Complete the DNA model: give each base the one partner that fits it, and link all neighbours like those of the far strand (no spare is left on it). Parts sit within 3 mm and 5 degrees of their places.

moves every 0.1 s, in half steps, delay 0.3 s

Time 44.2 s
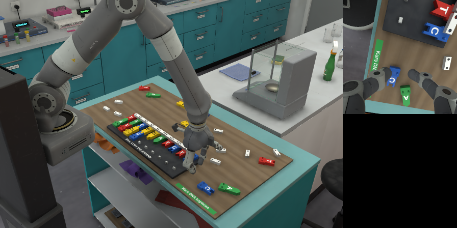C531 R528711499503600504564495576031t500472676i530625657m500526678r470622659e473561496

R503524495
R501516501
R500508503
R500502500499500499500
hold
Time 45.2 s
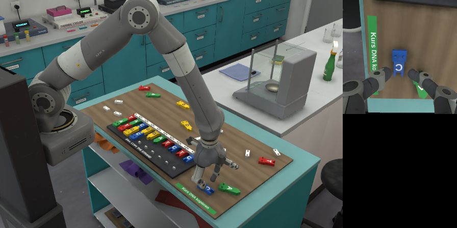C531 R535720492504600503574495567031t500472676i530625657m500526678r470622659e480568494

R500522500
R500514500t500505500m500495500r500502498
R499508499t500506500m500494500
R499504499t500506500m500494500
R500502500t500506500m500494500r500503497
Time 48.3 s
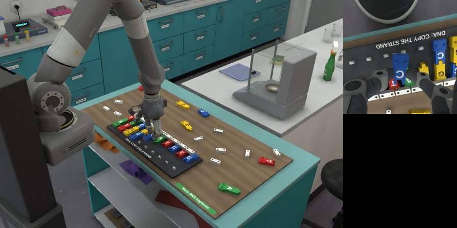C531 R476711559498600504446495584020t500477676i530613666m500520678r470616664e454552526

R497522505
R500516500
hold
R499502499
hold
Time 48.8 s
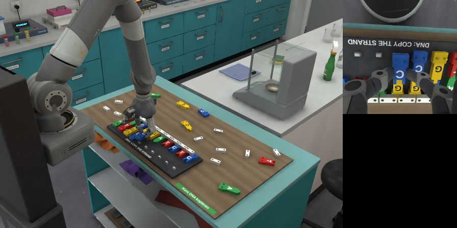C531 R470718566497600503434495575020t500477676i530613667m500520678r470616664e455557533

R500500500
hold
R501502499
R499506499503498500500
R499508499
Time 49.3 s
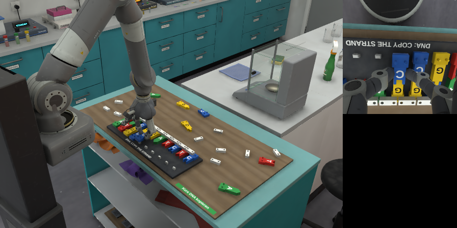C531 R470719566497600504435495575020t500477676i530613667m500520678r470616664e455557533

R499508499500500500500
R500508500
R501510501
R500512500
R500510500
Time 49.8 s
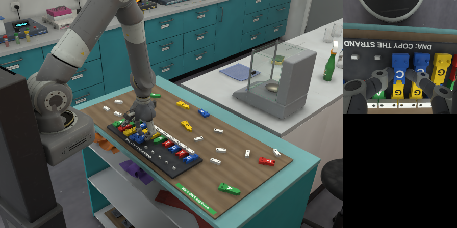C531 R470721566497600504434495575020t500477676i530613667m500520678r470616664e457559534

R500508500
hold
R500502500
hold
hold
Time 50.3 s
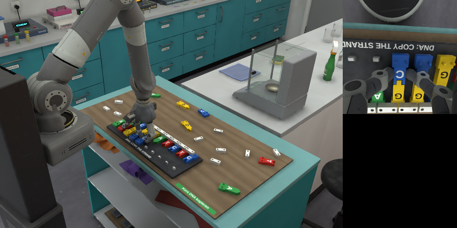C531 R470723566497600504434495575020t500477676i530613667m500520678r470616664e458560535

Rt500503499i500503498m500495499
Rt500501500i500501499m500498500
Rt500499500i500499500m500501500
Rt500498500i500499501m500502500
Rt500497500i500498502m500503500
Ri500497502
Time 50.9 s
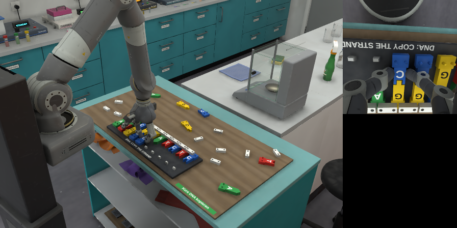C531 R470723566497600504434495575021t500477676i530613667m500521679r470616664e458560535

Ri500499500
Rt500498500m500503500
R500500500t500497500i500503498m500504500
R500498500t500497500m500505500
R500492500t500497500i500505497m500506500
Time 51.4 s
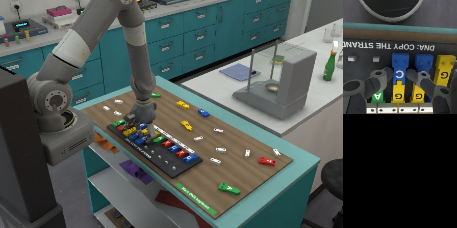C531 R470723566497600504434495575024t500474676i530608670m500522678r470616664e458560535

R500478500t500499500i500505496
R501466499t500499500i500505496r500501499
R510458496500502500500i500508494m500499500r500505496
R523456493500506500500i500509493m500498500r500506495e482472471
R550462487500512500500t500501500i500508493r500505496e496480469
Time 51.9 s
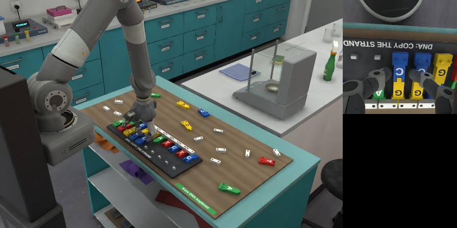C531 R470718566497600505434495575033t500472676i530614666m500528678r470616665e456557532

R576472481501518499500i500505495r500505495
R602486474501524499500i500504497m500499500
R617496469500528497500r500504496
R621502468500530497500
R622500466502530496500r500505496
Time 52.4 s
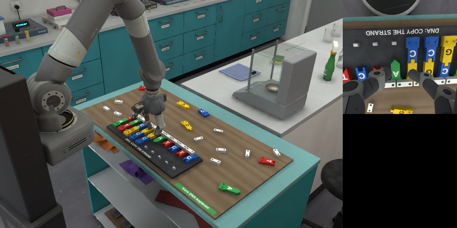C531 R487710561499600506445494583030t500472676i530620661m500526678r470620661e458553523

R622500466502530496500r500505496
R624500468502530496500r500505496
R624500468502528496500r500502498
R624500468502528496500
R622500466500530494500
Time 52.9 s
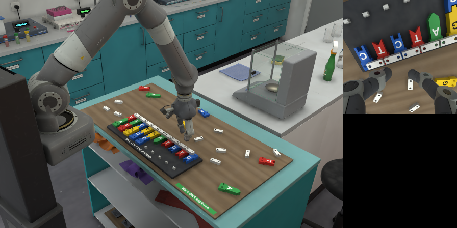C531 R525710552503600507474494596030t500472676i530624657m500526678r470624657e470561517

R622500466499530496500
R621500471499528496500
R622500469500530494500
R624500468500530494500
R621500468500528494500
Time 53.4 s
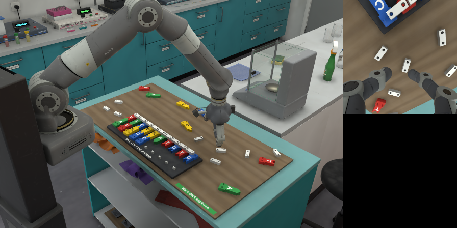C531 R556710543507600505499495600030t500472676i530624657m500526678r470625657e482575515

R609504473500526494500
R599506476500524494500
R588512478499520496500
R575520482499516496500
R557528487499512496500
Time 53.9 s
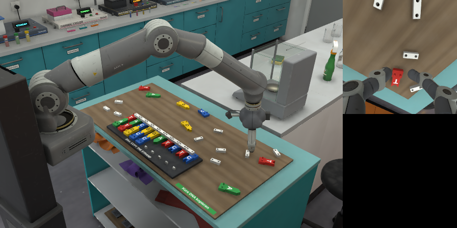C531 R590711534511599502527495596030t500472676i530624657m500526678r470625657e494597514

R534530494500508497500
R516528497500504497500
R507522499
R503516500
hold
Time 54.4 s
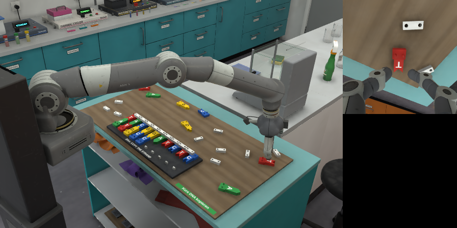C531 R600718532512599501535495593030t500472676i530624657m500526678r470625657e499620513

hold
hold
R497508500
R497516500
R499524499
